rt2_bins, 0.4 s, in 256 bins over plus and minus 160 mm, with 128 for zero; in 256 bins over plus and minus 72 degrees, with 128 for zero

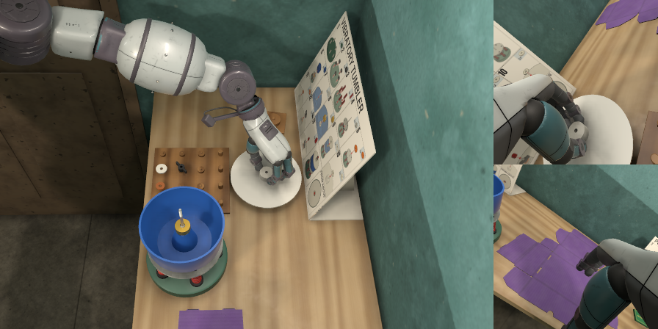R 564 -148 207, 0 -1 -100, 100 0 0, 119, tips 21 -14 152, 30 130 154, 6 130 154. L 897 410 54, 1 1 -100, -74 68 0, 24, tips 21 -35 153, 34 -80 155, 8 -80 154. Base. Camera 756 -258 1098, 7 55 -83, 100 -8 3

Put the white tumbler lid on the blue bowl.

0 128 128 128 128 128 128 0 128 128 128 128 128 128 128 128 128 103 104 188 128 128 128 235 129 122 126 128 131 127 128 130 127 128 128 128
